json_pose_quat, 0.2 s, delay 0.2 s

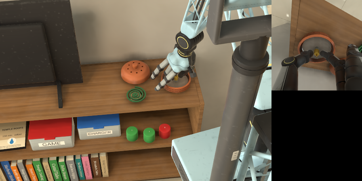R 697 -1 47, 24 5 -97, -10 99 3, 20, tips 0 -23 176, 30 106 172, 0 21 178, -30 99 174. Base. Camera -493 528 1358, 65 -19 -73, -30 -95 -2
{"arm": {"position": [0.697, -0.001, 0.047], "rotation": [0.122, -0.050, 0.991, 0.019], "gripper": 0.020, "thumb": [0.000, -0.023, 0.176], "index": [0.030, 0.106, 0.172], "middle": [0.000, 0.021, 0.178], "ring": [-0.030, 0.099, 0.174]}, "base": [0.000, 0.000, 0.000]}

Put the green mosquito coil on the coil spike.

{"arm": {"position": [0.692, 0.038, 0.086], "rotation": [0.102, -0.020, 0.994, 0.018], "gripper": 0.048, "thumb": [0.000, -0.039, 0.176], "index": [0.030, 0.122, 0.159], "middle": [0.000, 0.036, 0.178], "ring": [-0.030, 0.119, 0.161]}}
